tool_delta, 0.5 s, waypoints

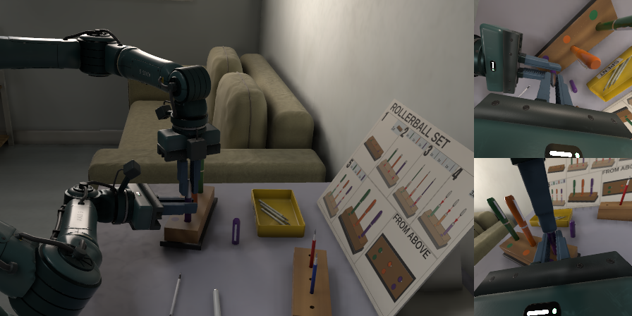R -75 469 856, 89 18 42, 43 -2 -90, 13. L -75 428 855, 0 100 1, 88 0 48, 11. Base. Camera 548, 2 39 92, 100 -5 0

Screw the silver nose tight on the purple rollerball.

R500500500500499499488 L500501500500500570489 B500500500
